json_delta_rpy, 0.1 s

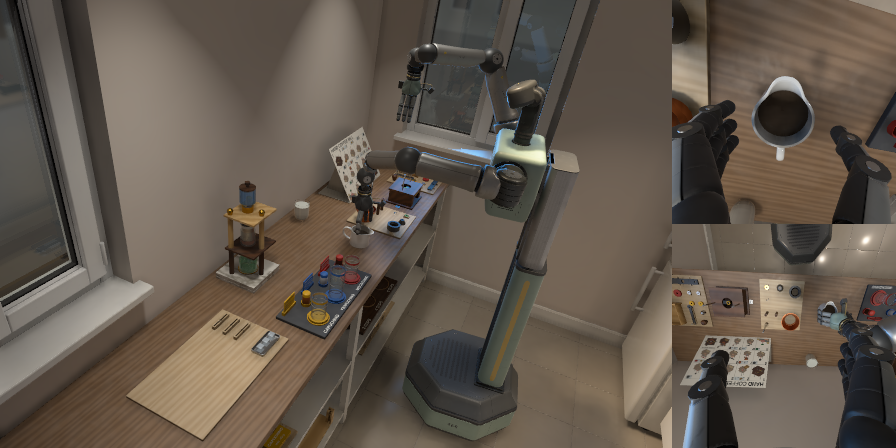R 524 -195 562, 0 0 -100, 0 100 0, 126, tips 0 -75 145, 23 74 147, 0 74 147, -23 74 147. L 604 41 104, -5 1 -100, -2 100 1, 110, tips 0 65 145, 23 -62 146, 0 -63 147, -23 -63 147. Base. Camera 192 1832 1198, 24 -82 -52, -94 -33 9

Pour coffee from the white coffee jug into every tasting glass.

{"left": {"position": {"x": 0.4, "y": 0.2, "z": -1.6}}}
